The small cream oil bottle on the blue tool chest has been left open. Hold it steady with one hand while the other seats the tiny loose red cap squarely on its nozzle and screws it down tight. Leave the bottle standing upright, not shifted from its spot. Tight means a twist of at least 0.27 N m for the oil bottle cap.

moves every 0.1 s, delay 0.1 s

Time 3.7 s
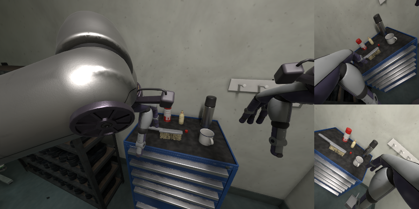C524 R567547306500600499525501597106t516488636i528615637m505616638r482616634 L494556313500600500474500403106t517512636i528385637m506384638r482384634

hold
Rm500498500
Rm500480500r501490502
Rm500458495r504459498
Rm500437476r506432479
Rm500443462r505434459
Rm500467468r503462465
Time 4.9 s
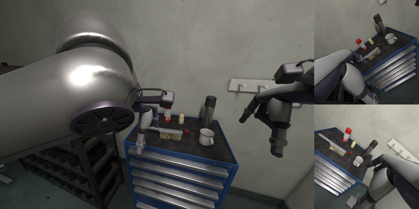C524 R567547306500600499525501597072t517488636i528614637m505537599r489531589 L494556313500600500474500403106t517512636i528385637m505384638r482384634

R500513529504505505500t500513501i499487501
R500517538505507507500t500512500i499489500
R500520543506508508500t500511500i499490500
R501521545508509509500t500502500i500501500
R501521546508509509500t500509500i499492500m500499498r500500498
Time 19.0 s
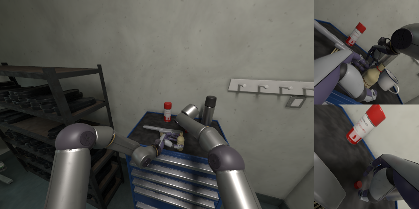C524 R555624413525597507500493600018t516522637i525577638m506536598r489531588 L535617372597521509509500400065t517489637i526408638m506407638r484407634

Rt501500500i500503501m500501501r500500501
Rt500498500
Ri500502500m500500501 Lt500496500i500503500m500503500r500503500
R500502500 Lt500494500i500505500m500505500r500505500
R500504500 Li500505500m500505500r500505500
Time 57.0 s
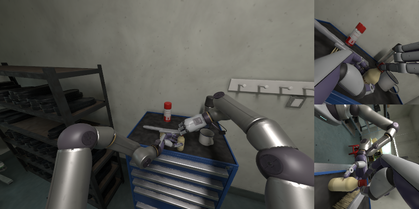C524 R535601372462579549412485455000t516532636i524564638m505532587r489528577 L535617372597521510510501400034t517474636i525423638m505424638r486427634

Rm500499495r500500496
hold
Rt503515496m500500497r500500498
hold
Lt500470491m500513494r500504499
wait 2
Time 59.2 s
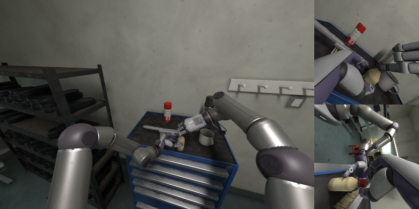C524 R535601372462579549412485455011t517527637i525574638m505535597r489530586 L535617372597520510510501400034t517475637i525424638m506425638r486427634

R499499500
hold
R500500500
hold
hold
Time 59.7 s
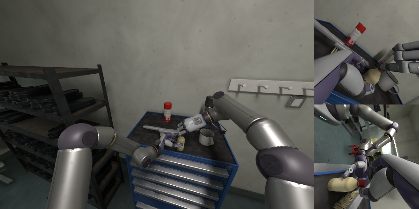C524 R535601372462579549412486455012t517527637i525574638m506536598r489530588 L535617372597520510510501400034t517475637i525424638m506425638r486427634

hold
Rt500505500i500494500
hold
Ri500494500
Rt500499500i500494500
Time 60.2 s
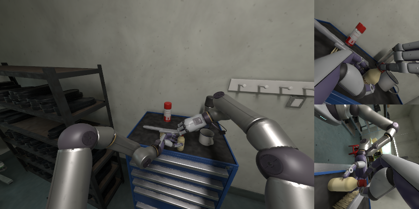C524 R535601372462579549412486455006t517530637i524569638m506536598r489530588 L535617372597520510510501400034t517475637i525424638m505425638r486427634

Ri500494500
Ri500494500
Rt500507499i499494498
R500500501499500500500t502519495i499484492m500498496r500499496
Rt503528491i498475487m500498495r500498495 L500503499
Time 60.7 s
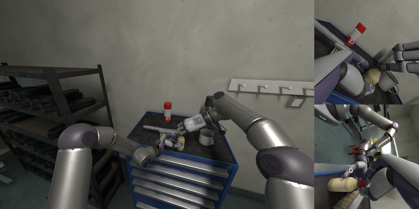C524 R535601372462579549412485455003t516530637i523563638m506536598r489530588 L535617372597520510510501400034t517475637i525424638m505425638r486427634

Rt503528490i498473486m500498495r500499495
Rt503520494i498480491m500498495r500499495
Rt503513497i499487495m500498495r500499495
Rm500498495r500499495
Rm500499495r500499495
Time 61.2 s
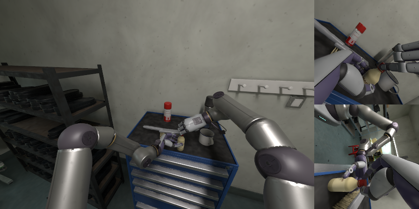C524 R535601372462579548412485455000t516532637i523563638m506533589r489528579 L535617372597520510510501400034t517475637i525424638m505425638r486427634

Rm500499495r500499495
Rm500499495r500500495
Rm500499495r500500496
hold
Rt503514496m500500497r500500498
Lt500469490i499520494m500511496r499502500
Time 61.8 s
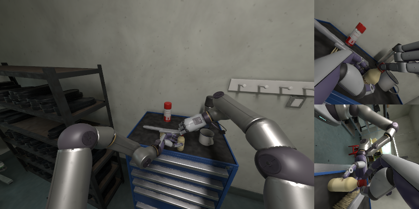C524 R535601372462579548412485455000t516532637i523563638m505531580r489527571 L535617372597520510510501400034t517475637i525424638m506425638r486427634

hold
hold
Lr500503499
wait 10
Rt501507498i499493497
Rt499500500i500501500
Rt500499500
Rt500498500i500501500
Rt500498500i500501500
Rt500498500i500502500
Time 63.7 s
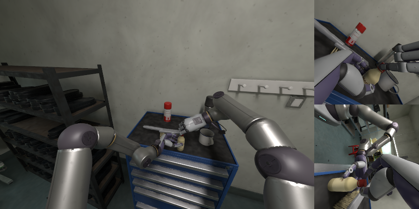C524 R535601372462579548412485455003t516529637i524566638m506531579r489528570 L535617372597520510510501400034t517475637i525424638m506425638r486427634

Rt501496500i501509500m500501508r500500507
Rt501498500i501508500m500502512r500501510
Rt501500500m500502512r500501512
Rt500501500m500504510r500502510
Rm500503507r500502507
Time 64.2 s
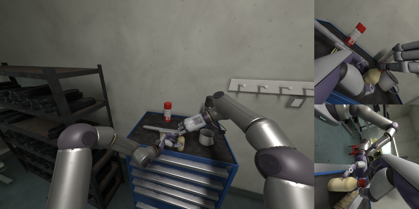C524 R535601372462579548412485455010t517527637i525574638m505533592r489528582 L535617372597520510510501400034t517475637i525424638m506425638r486427634

Rr500502504
Rm500501502r500501502
R501500499
R501500499501500500500
Rm500500501r500500501
hold
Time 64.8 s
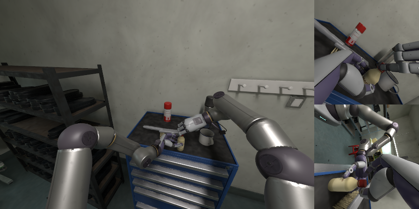C524 R535601372462579549412485455011t517527637i525574638m506536598r489530588 L535617372597520510510501400034t517475637i525424638m506425638r486427634

hold
hold
hold
Rt500505500i500495500
hold
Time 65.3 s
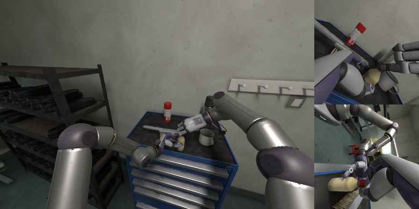C524 R535601372462579549412485455011t517527637i525574638m505536599r489530588 L535617372597520510510501400034t517475637i525424638m506425638r486427634

Rt500505500i500495500
Rt500499500i500495500
Ri500495500
Ri500495500
Ri499495500
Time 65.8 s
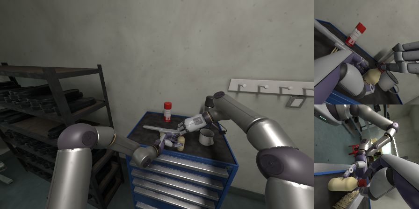C524 R535601372462579549412485455005t516530637i524566638m506536599r489530588 L535617372597520510510501400034t517475637i525424638m505425638r486427634

Rt501507499i500494498m500500499r500500499
Rt502517495i499485493m500498495r500499496
Rt502524493i498479490r500498495
Rt501515496i499486494m500498495r500499495
Rt502513497i499487495m500498495r500499495
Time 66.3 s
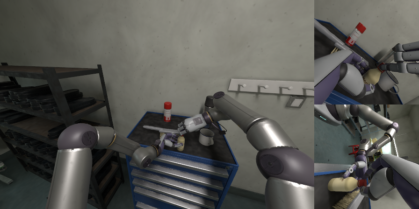C524 R535601372462579549412485455000t516532636i524563638m505535595r489529585 L535617372597520510510501400034t517475637i525424638m505425638r486427634

Rm500498495r500499495
Rm500498495r500499495
Rm500499495r500499495
Rm500499495r500499495
Rm500499495r500500495
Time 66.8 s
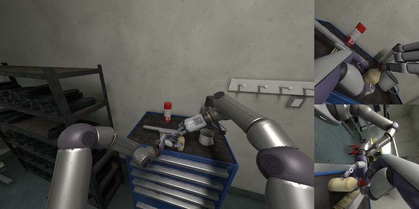C524 R535601372462579549412485455000t516532637i524563638m505532587r489528577 L535617372597520510510501400034t517475637i525424638m506425638r486427634

hold
Rm500500496r500501497
hold
hold
Rm500501498
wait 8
Lt499469490i499520493r499502500
hold
hold
Rt501507499i499494498
Rt500499500i500499500
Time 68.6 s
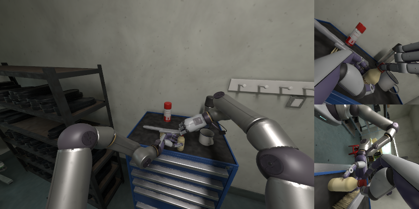C524 R535601372462579549412485455000t516532637i524564638m505532578r489528571 L535617372597521510510501400034t517475637i525424638m506425638r486427634

Ri500501500
Rt500498500i500501500
Rt500498500i500502500
Rt500497500i500502500
Rt501496500i501508500m500501508r500500507
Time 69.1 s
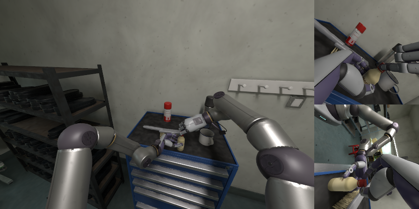C524 R535601372462579549412485455004t516529637i524567638m506532578r489528571 L535617372597521510510501400034t517475637i525424638m505425638r486427634

Rt501499500m500502513r500501510
Rm500502513r500502510
Rm500503510r500502509
Rm500502507r500501507
Rm500502505r500501505
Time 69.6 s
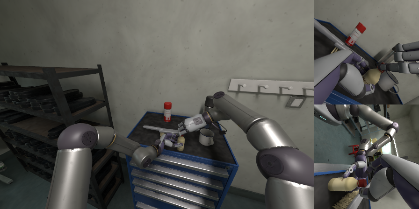C524 R535601372462579549412485455011t516527637i525574638m505535595r489530584 L535617372597521510510501400034t517475637i525424638m505425638r486427634

Li499519494r499503499
R500500501
R500500501499500500500
hold
hold
hold
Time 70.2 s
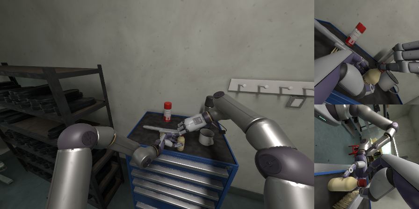C524 R535601372462579548412485455011t516527637i525574638m506536598r489531588 L535617372597521510510501400034t517475637i525424638m505425638r486427634

hold
hold
Rt500505500i499495500
hold
Rt500505500i500495500
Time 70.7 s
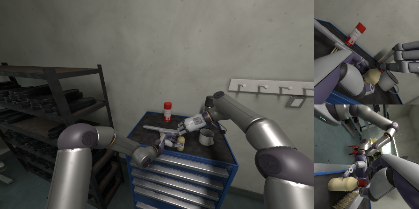C524 R535601372462579548412485455010t517529637i524573638m505536598r489531588 L535617372597521510510501400034t517475637i525424638m506425638r486427634

Rt500499500i499495500
Rt500499500i499495500 Li499519494r499502500
Ri499494500
Rt501506499i500494498
Rt502518495i499484493m500498496r500499496
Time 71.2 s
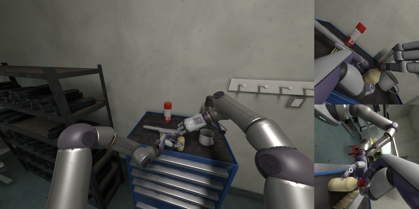C524 R535601372462579548412485455004t516530637i524565639m506536598r489531588 L535617372597521510510501400034t517475637i525424638m506425638r486427634

Rt503527491i498475488m500498495r500498495
Rt503528490i498474487m500498495r500499495
Rt503522493i498479490m500498495r500499495
Rm500498495r500499495
Rt504525491i498476488m500498495r500499495
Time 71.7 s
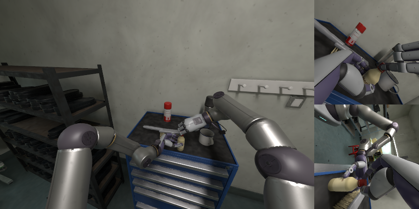C524 R535601372462579548412485455000t515533636i524563638m506534592r489529582 L535617372597521510510501400034t517475637i525424638m506425638r486427634

Rt505528489i498473486m500499495r500499495 Li499519494r499503500
Rt505531488i497471485m500499495r500499495
Rm500499495r500500495
Rm500499495r500500496 Li499519494r499504499
hold
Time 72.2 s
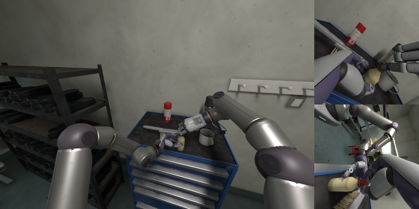C524 R535601372462579548412485455000t515533636i524563637m506532584r489528573 L535617372597521510510501400034t517475637i525424638m506425638r486427634

Rt506530488m500500496r500500498
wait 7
Rm500503510
hold
Rm500503510
Rm500504510
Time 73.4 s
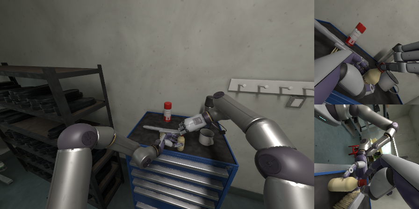C524 R535601372462579548412485455000t515534636i524563638m505534587r489528570 L535617372597521510510501400034t517475637i525424638m506425638r486428634

Rm500505510
Rm500505510
Rm500503507
Rm500501506
hold
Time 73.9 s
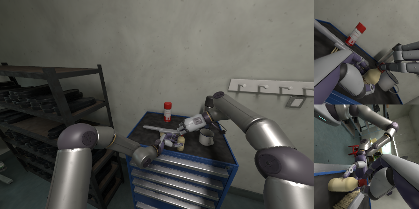C524 R535601372462579548412485455002t515534636i524563638m506540602r489528570 L535617372597521510510501400034t517475637i525424638m506425638r486428634

hold
Rm500501505
hold
Rm500501505
Rm500501505
Rm500501505
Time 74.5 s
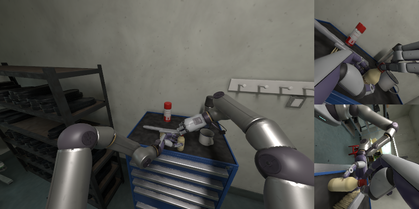C524 R535601372462579548412485455002t515534636i524563638m506541611r489528570 L535617372597521510510501400034t517475637i525424638m505425638r486428634

Rm500501505
Rm500502504
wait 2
Rm500501504
hold
Rm500501504
Rm500502504
Rm500502504
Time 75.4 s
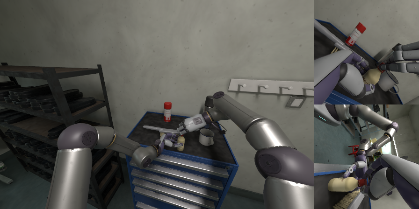C524 R535601372462579548412485455004t515534636i524563638m505545622r489528570 L535617372597521510510501400034t517475637i525424638m506425638r486428634

Rm500502504
hold
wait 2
Rm500503504
hold
Rm500503504
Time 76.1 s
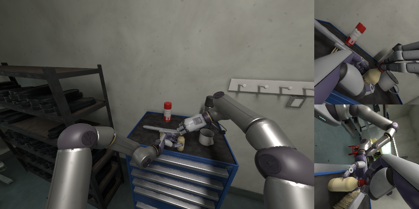C524 R535601372462579548412485455005t515534636i524564638m505547627r489528570 L535617372597521510510501400034t517475637i525424638m506425638r486428634

Rm500505505
Rm500506505
Rm500508506 Li499519495m500510497r499504499
hold
hold
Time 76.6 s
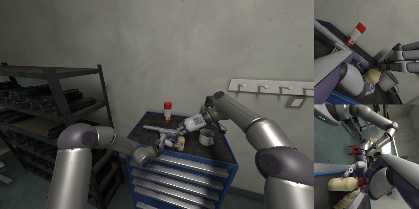C524 R535601372462579548412485455005t515534636i524564638m505547628r489528570 L535617372597521510510501400034t517475637i525424638m506425638r486428634

hold
R500503500
R500506500
R500509501m500504504
R500511501m500506505
R500514501m500508506
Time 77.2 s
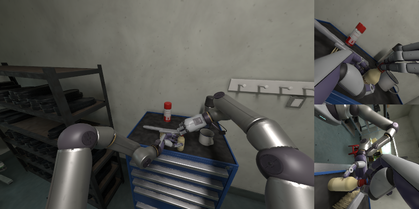C524 R535601372462578549412485455005t515534636i524564638m506547628r489528570 L535617372597521510510501400034t517475637i525424638m506425638r486428634

R500517502m500509506
R500519502
R500521502
R500521501
R500522501497499499500
